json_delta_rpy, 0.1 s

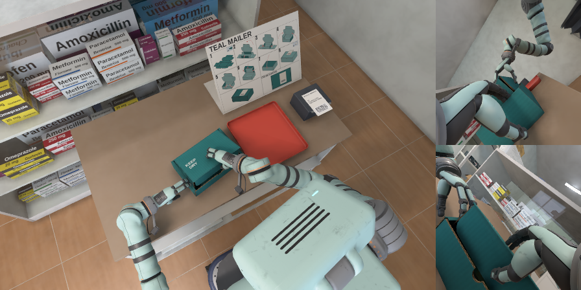R 494 -27 828, 33 18 -93, 82 43 38, 50, tips 13 8 104, 18 71 105, 3 70 105. L 467 122 776, 13 -67 -73, -14 71 -69, 62, tips 12 -2 105, 18 -77 106, 3 -77 105. Base. Camera 177 127 1719, 38 -20 -91, -46 -89 0

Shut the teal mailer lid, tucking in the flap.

{"right": {"position": {"x": -3.8, "y": -0.5, "z": -0.2}, "rotation": {"roll": -1.5, "pitch": 3.1, "yaw": -0.7}, "grip": 0.58, "thumb": {"thumb_x": 0.8, "thumb_y": -2.0, "thumb_z": 0.0}, "index": {"index_x": -0.2, "index_y": 1.3, "index_z": -0.1}}, "left": {"grip": 0.58}}
